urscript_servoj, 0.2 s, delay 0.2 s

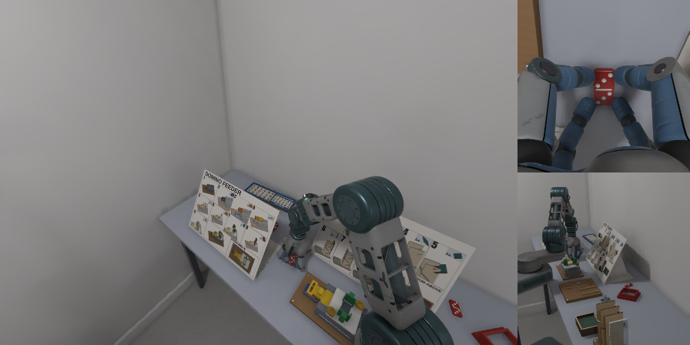R joints 16 -55 33 115 0 32 7, 496 178 16, 0 0 -100, 85 52 0, 35, tips 0 -27 157, 28 0 157, 0 27 157, -27 0 157. Torso joints 590. Base. Camera 24 188 777, 78 23 -58, 29 -96 0
servoj([0.2785, -0.9619, 0.5740, 2.0053, 0.0036, 0.5606, 0.1292])
rq_move(199)
set_thumb([0.000, -0.027, 0.157])
set_index([0.028, 0.000, 0.157])
set_middle([0.000, 0.027, 0.157])
set_ring([-0.027, 0.000, 0.157])
set_torso([0.590])
set_base([0.000, 0.000, 0.0000])

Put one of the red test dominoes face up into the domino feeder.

servoj([0.2806, -0.9635, 0.5745, 2.0095, 0.0034, 0.5567, 0.1287])
rq_move(190)
set_thumb([0.000, -0.030, 0.157])
set_index([0.032, 0.000, 0.156])
set_middle([0.000, 0.031, 0.157])
set_ring([-0.031, 0.000, 0.157])
